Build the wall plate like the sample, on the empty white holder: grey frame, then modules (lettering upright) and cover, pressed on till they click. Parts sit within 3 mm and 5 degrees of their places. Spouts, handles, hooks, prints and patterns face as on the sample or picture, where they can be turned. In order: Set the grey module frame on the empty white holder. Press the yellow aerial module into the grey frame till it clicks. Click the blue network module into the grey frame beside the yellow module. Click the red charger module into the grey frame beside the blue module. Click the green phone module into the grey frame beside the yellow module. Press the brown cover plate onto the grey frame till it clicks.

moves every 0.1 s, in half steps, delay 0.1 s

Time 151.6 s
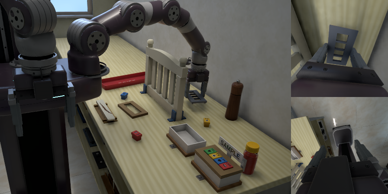C524 R444577378500600500408500460094e398477405 L563626538500600500598500519072e516530507

L527424416500494500500
L527430410500492502500
L524436405498492501500
L517444399498492500500
L506452394498492500500
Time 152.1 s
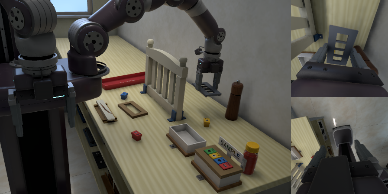C524 R444577378500600500408500460094e398477405 L570606512500600501596499527072e517509490

L495464389500492500500
L483474388500492502500
L472488390498492501500
L465504392498492501500
L464522404498494500500
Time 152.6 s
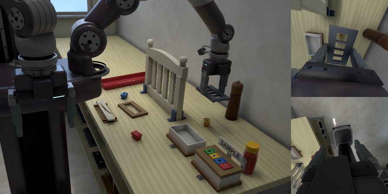C524 R444577378500600500408500460094e398477405 L566601486500600501594499533072e515499476

L471540427498496500500
L481548452
L488548474500498502500
L495540488
L495532495
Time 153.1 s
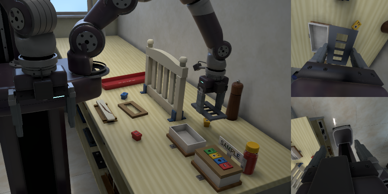C524 R445577378500600500408500460094e399477405 L561614471499600500593501536072e517502468

L496522499
L498514501
L498508501
hold
L498500500
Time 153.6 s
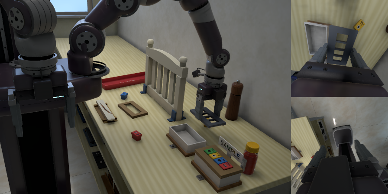C524 R444577378500600500408500460094e398477405 L561618471500600500593500536072e519505468

hold
hold
L498498501
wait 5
L498498501
hold
hold
hold
L491498496
L480498491
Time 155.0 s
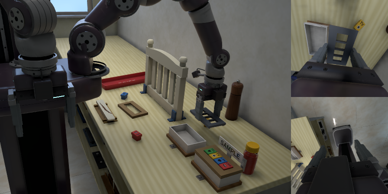C524 R444577378500600500408500460094e398477405 L561618471500600500593500536072e519505468

Re502502500 L464500481e496482491
L449500473
L440504466500498500500
L436508466
L442518469500498500500
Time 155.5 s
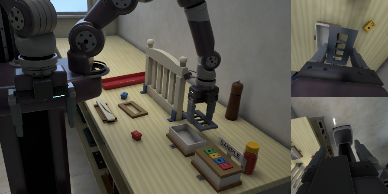C524 R444577378500600500408500460094e398477405 L551619466500600500593500537072e517501464

L453526474
L473526485
L489520495
L496514499
L498510501
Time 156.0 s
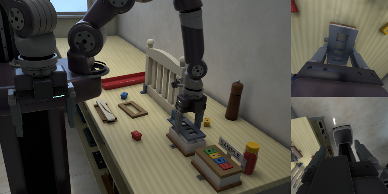C524 R444577378500600500408500460094e398477405 L541626460500600500593500538072e517503461

L498510501
L498510500
L500510500
L498510501500500500500
L498508501
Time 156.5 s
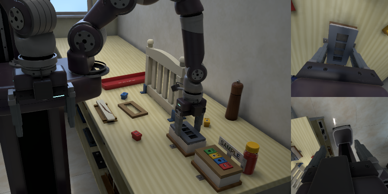C524 R444577378500600500408500460094e398477405 L541628460500600501592500538072e519505460

hold
hold
hold
L498498500500500500500
hold
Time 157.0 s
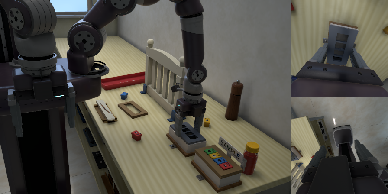C524 R444577378500600500408500460094e399477405 L541629460500600500593500538072e519506461

hold
hold
L498498501500500500522
hold
hold
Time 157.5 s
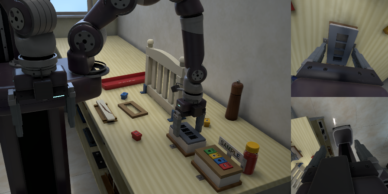C524 R444577378500600500408500460094e398477405 L541629460500600500592500538094e519506461

L500498500
L500496500
L498488501
L499476506500494500500
L505460514500476500500
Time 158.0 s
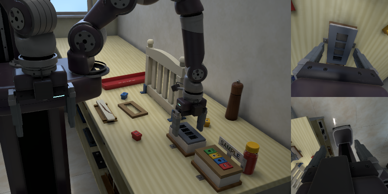C524 R444577378500600500408500460094e398477405 L541627460500600500592500538094e518505461

L513456522500452500500
L518464527500424500500
L519478530500402500500
L520486528502394500500
L518490527502392500500
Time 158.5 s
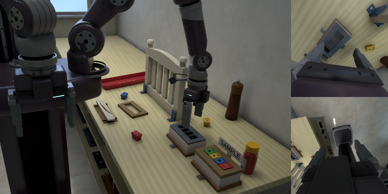C524 R444577378500600500408500460094e398477405 L546619467500600500542500591094e515499466

L518492527500392500500
L518494527500390500500
L518496527500390500500
L518498527500392498500
L518498527502392499500
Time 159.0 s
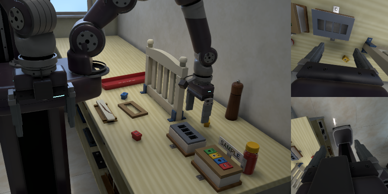C524 R444577378500600500408500460094e398477405 L552618474500600500445501583094e516501470

L518498527502392500500
L518498527500392500500
L520498528500390498500
L518500527500390500500
L518500527500392500500
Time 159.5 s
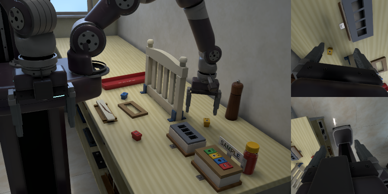C524 R444577378500600500408500460094e398477405 L558618482500600500400500496094e518504474

L518502525500392498500
L518502525502392499500
L518502527502396500500
L518502527500404500500
L516504525500418498500
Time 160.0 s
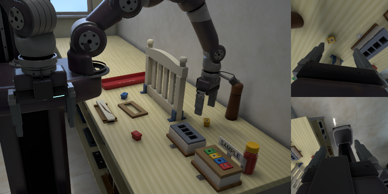C524 R444577378500600500408500460094e398477405 L563619489500600500447500415094e520508479

L516508525500436498500
L516514525500456500500
L514516520500474500500
L507516512502488499500
L501514504
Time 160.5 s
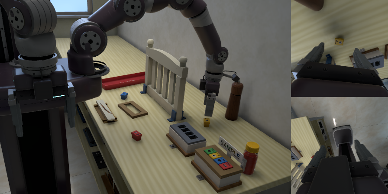C524 R444577378500600500408500460094e398477405 L567623495500600500482500402094e522514482

L498508500
hold
hold
hold
L500506500498500500464
L500516500498498500500
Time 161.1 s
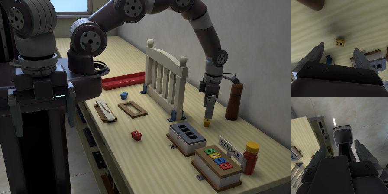C524 R444577378500600500408500460094e398477405 L567624494500600500482500402094e522515482

L500530498500496500500
L500538498500494500500
L500536498
L500528500
L500516500
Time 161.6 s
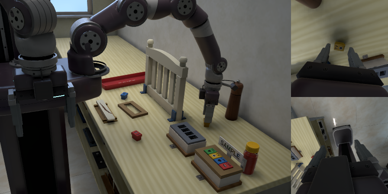C524 R444577378500600500408500460094e398477405 L568633494500600500485499401058e525523483

L498508501
hold
L498498500
hold
hold
L498498500500500500460
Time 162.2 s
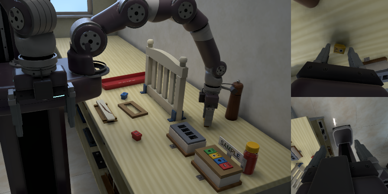C524 R444577378500600500408500460094e398477405 L568635494500600500485500401058e526524483

L498498500500500500460
L498498501500500500461
hold
L498496500
L498486500
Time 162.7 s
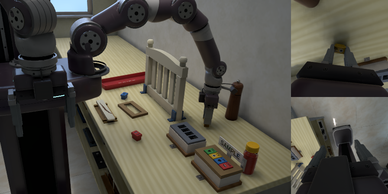C524 R444577378500600500408500460094e398477405 L568635494500600500485500401033e526524483

L497474497
L488456491500506500500
L479440478500518500500
L459432457500544500500
L442434436500568502500
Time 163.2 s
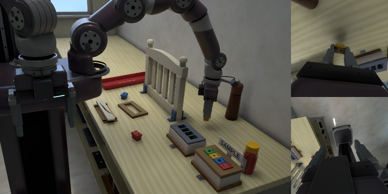C524 R444577378500600500408500460094e398477405 L565625491501600500476500403033e523516481

L431444423500582502500
L426456417500588502500
L427468422500582502500
L433478430498572501500
L446494443498550501500
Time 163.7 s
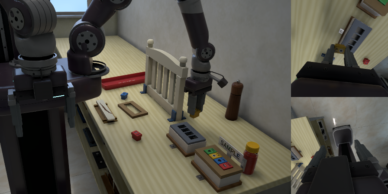C524 R444577378500600500408500460094e399477405 L545613469501600500414501450033e510495466

L459510457500530502500
L478520474500514502500
L490524489
L496522499
Re500502500 L496514501e516510502
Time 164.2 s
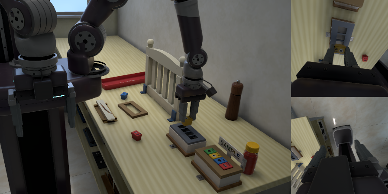C524 R444577378500600500408500460094e399477405 L540617463500600500407500462033e511496463

L496508499
hold
L498500500
hold
hold
L500502502
